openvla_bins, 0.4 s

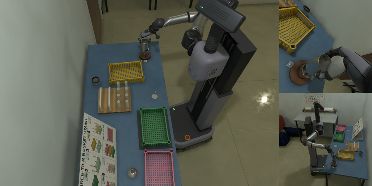R 40 -386 1643, 0 54 84, -99 -9 6, 49, tips 13 9 105, 20 71 105, 5 71 105, -9 36 47. Base. Camera 1336, -1 -54 -84

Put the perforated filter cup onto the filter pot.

130 131 134 128 128 128 110 128 128 128 128 128 128 128 128 128 128 128 128 128 128 128
